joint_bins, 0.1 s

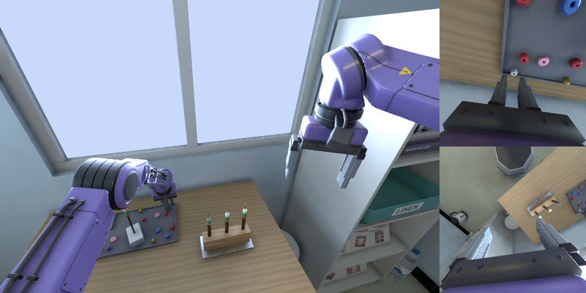R joints 140 24 69 80 90 125 -172, 478 -101 449, 0 0 -100, 0 100 0, 94. L joints 113 9 -9 67 5 -28 25, 662 401 50, 33 17 -93, -46 89 0, 25. Torso joints 719. Base. Camera 138 22 699, 83 21 -51, 24 -97 0

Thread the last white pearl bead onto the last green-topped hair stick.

128 128 128 128 128 128 128 255 124 128 128 126 128 129 127 68 128 128 128 128
